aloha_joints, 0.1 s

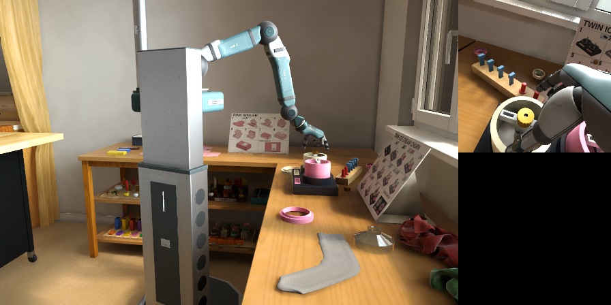R joints 46 60 108 -33 41, 489 -391 922, 46 10 -88, 22 -98 0, 67, tips 15 -8 124, 15 103 124, 7 44 74. Torso joints 815. Base. Camera -1168 -913 1224, 84 51 -19, 52 -86 -1
[0.796, 1.044, 1.880, -0.571, 0.720, 0.69, 0.015, -0.008, 0.124, 0.015, 0.103, 0.124, 0.007, 0.044, 0.074, 0.815, 0.000, 0.000, 0.000]

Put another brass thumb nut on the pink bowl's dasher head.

[0.796, 1.045, 1.880, -0.572, 0.719, 0.75, 0.015, -0.012, 0.123, 0.016, 0.106, 0.124, 0.007, 0.043, 0.073, 0.815, 0.000, 0.000, 0.000]
